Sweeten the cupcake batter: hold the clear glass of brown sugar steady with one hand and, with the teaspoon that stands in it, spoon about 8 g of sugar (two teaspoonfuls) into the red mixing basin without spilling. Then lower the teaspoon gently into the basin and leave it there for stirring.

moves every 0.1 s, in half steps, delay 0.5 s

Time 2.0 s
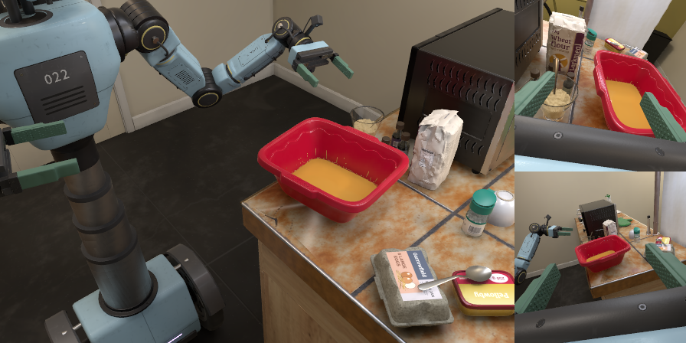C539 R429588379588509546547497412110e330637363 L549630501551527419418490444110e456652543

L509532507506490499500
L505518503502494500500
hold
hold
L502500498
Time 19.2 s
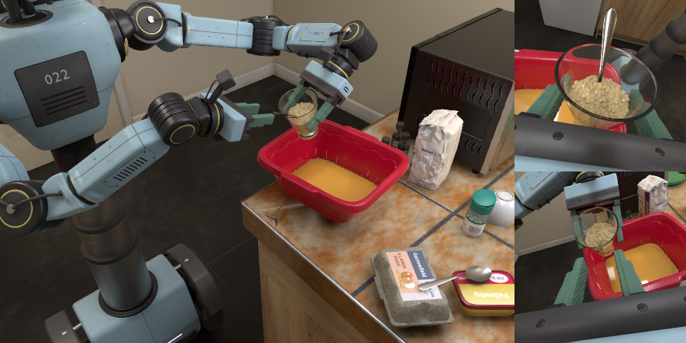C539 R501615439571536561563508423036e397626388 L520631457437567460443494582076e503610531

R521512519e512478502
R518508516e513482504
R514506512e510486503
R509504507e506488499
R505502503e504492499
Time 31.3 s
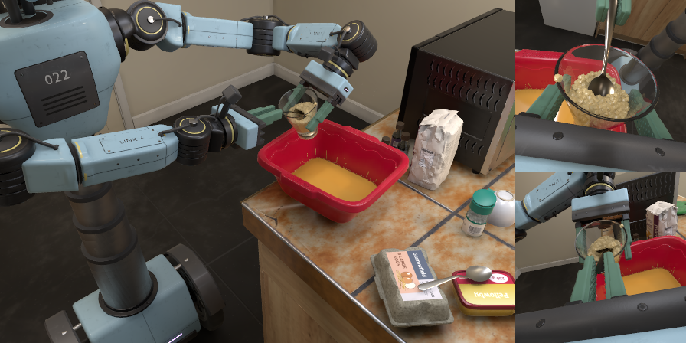C539 R507618446574512566566502425011e401596378 L520631457437567460443494582076e503610531

R491486491509500489500
R489482491
R491484493502500498500
R493488495
hold
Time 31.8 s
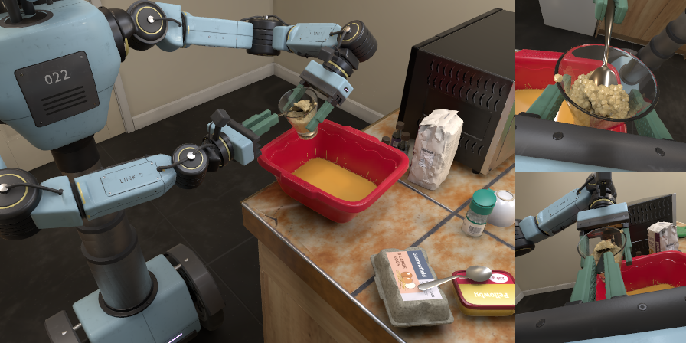C539 R505619445575491566566502425011e396617379 L520631457437567460443494582076e503610531

hold
hold
R499496496
R501494492
R506492487500502500500
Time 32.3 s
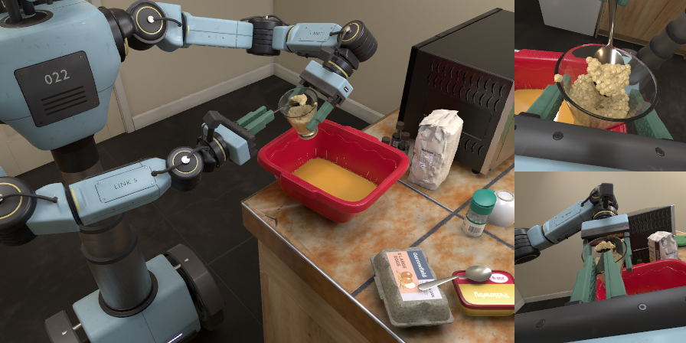C539 R503615443574486565566501425011e393620379 L520631457437567460443494582076e503610531

R512490482500506500500
R524488481500512500500
R534492481500516500500
R541496486500520502500
R541500488503524506500
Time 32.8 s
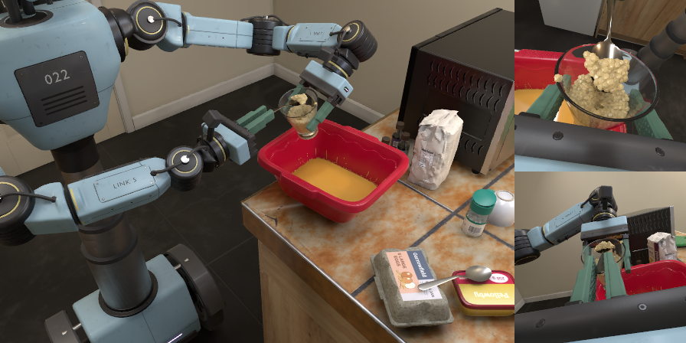C539 R503615442574486565566501425011e393619378 L520631457437567460443494582076e503610531

R533502493510522513500
R522504495517516520500
R514504496521512523500
R510504497522510525500
R508504497522508525500
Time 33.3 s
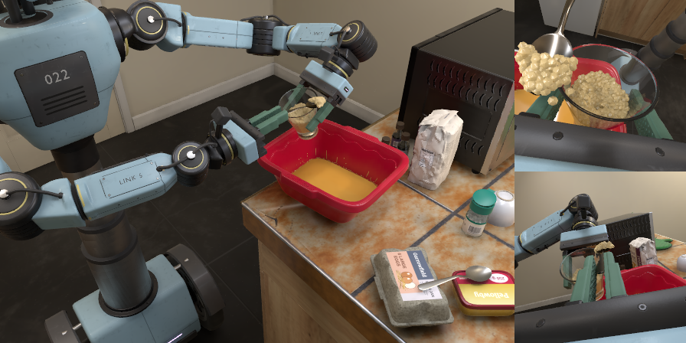C539 R512613437583487555555502417011e395619381 L520631457437567460443494582076e503610531

R508506497524508527500
R508506497524508527500
R510504497522508525500
R510506497522508527500e512476502
R511506494524510527500e513474504
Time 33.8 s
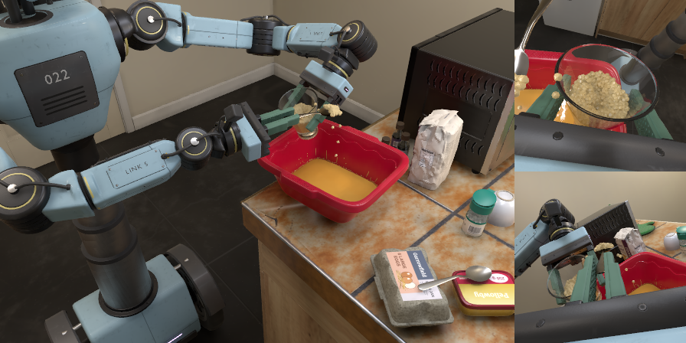C539 R517614436591497541541526413011e398619384 L520631457437567460443494582076e503610531

R511506494524510527500e513468504
R511506494522508525500e513466504
R511504494521508523500
R509504495519508522500
R507504495514506516500
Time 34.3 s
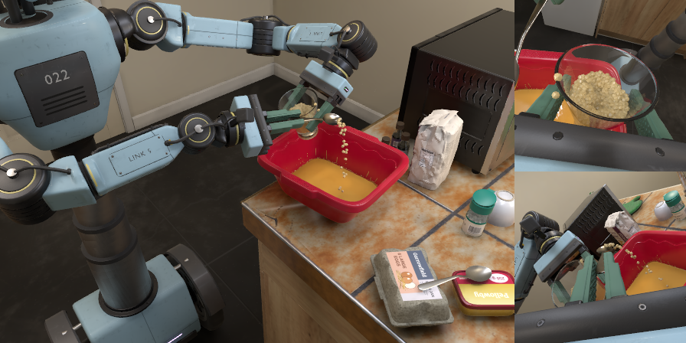C539 R520615435593512535524554419011e401612383 L520631457437567460443494582076e503610531

R504502497510502511500
R502500498
hold
R500500500500500500500
hold
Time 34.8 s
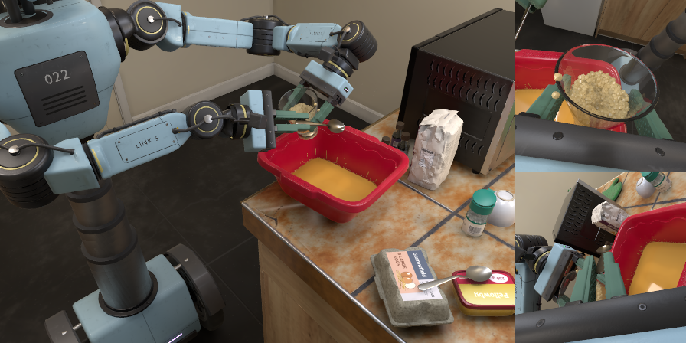C539 R523617433591526531504571430011e404604385 L520631457437567460443494582076e503610531

hold
L505498503498496500500
L509496505496492503500
L516494510493486505500
L524492515489480508500
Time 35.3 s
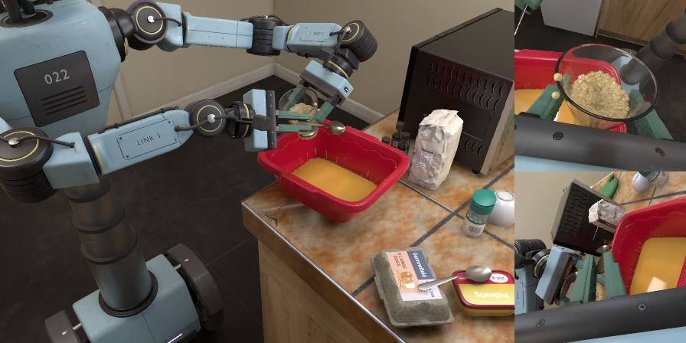C539 R523617433590528532501573432011e405601385 L520631457437567460443494582076e503610531

L531490520487476512500
L535490521486472512500
R498500500498498498500 L539490523485468510500
R496502501494496499500 L542490525487468508500
R494502501488492498500 L544492524489468506500
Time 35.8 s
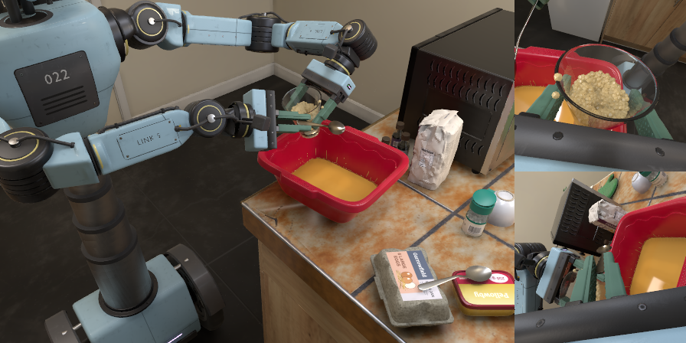C539 R523617433590528532501573432011e405601385 L522630458439563452436496577076e502609534

R494504501483486494500 L546494526491466505500e479518525
R490506503479482493500 L548496528490466503500e475526524
R488506504475480493500 L550496529490464501500
R488508504475478493500 L550496529490464501500
R490506499475478491500e513386535 L550496529490466501500
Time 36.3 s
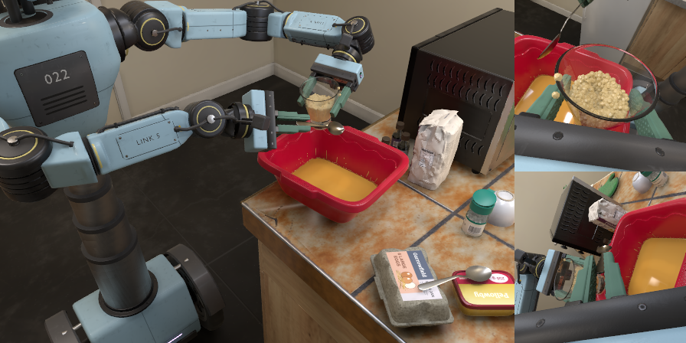C539 R523617433590529533503571430011e405600385 L533628464450550429418499557076e498604543

R491504495473480492500e509416537 L551496531492464501500
R488508502473480494500 L549498530492464501500
R486506502473480494500 L546498528492464501500
R488508504473478494500e502482514 L546502526494464501500
R489506506473478492500 L542506527496464501500
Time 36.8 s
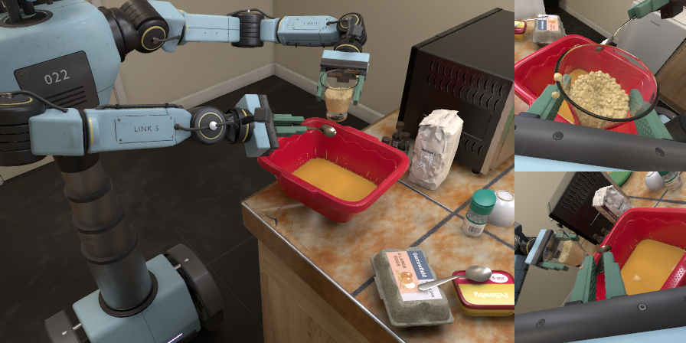C539 R520619434585530543522554419011e406584385 L546627472476541412404500527076e491612549

R489506506473478492500 L538508525498464500500
R489506506473478492500e501494506 L536510523498464500500
R489506506475480491500e500498502 L536512523498462500500
R491506505479482493500e498498502 L533516522500464500500
R491504505481484495500e502500502 L531520522500464500500
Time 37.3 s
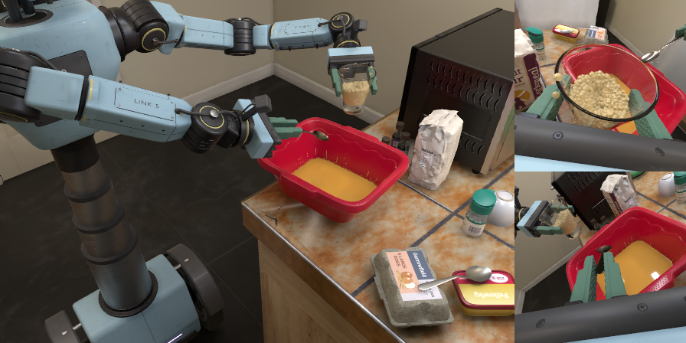C539 R518621434579536550539532414011e408570392 L558627479503536407400500497076e485619553

R495502505485490496500e498500498 L527534519500464500500
R496500503492494497500 L520550515500466500500
L514570512500466500500
L509580509500468500500
L505582507500472500500
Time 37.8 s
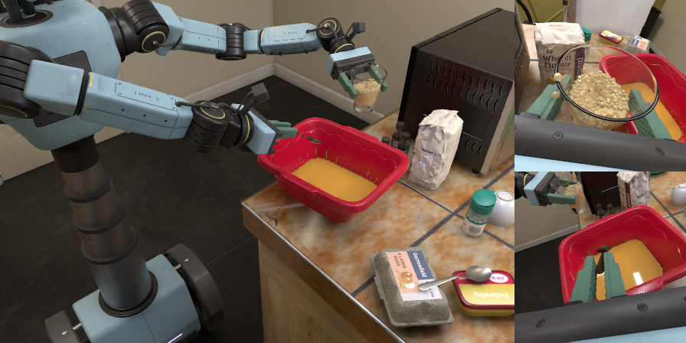C539 R514623436571543555559506419011e408568393 L569632486537535414408500460076e478623556

L505574505500478500500
L503560504500484500500
L500546502500490500500
L498532502
L500520502500498500500
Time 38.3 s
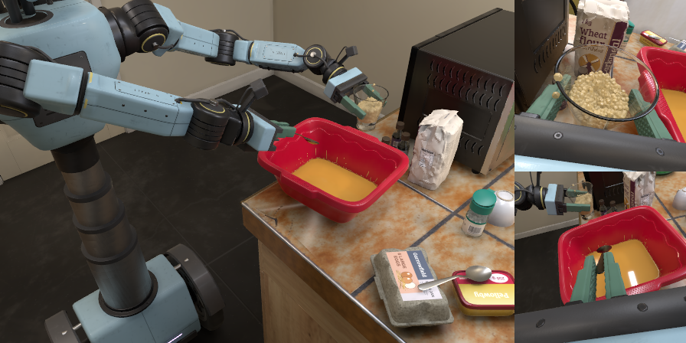C539 R514623436570545556562501422011e408568393 L573649490562534430425500434076e471628559

L500510500
L500504500
hold
L498500500
hold
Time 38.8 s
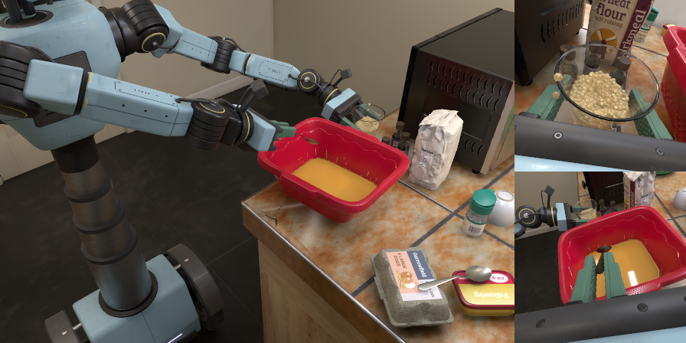C539 R514623436570545556562501422011e408568393 L574662490569534437433500426076e468633557

hold
hold
hold
L500498500500500500534
hold
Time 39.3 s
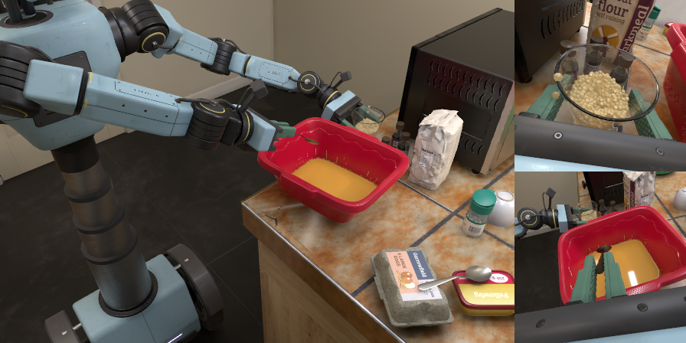C539 R514623436570545556562501422011e408568393 L574664490570534437433500426076e468634556

hold
hold
hold
hold
L498502502
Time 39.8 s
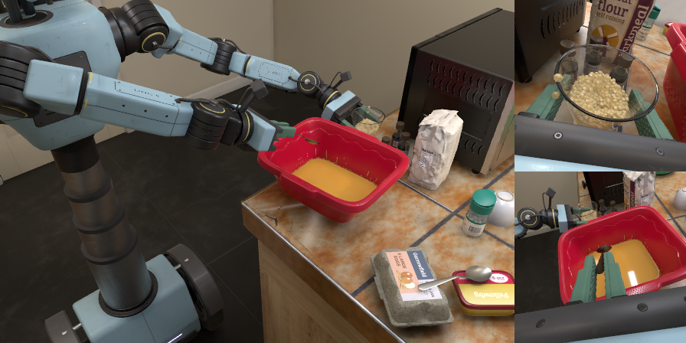C539 R514623436570545556562501422011e408568393 L574663490570534437433500426084e468634556

L493500507
L484496514
L471492526
L461486536e460488532
L457474540e455480537
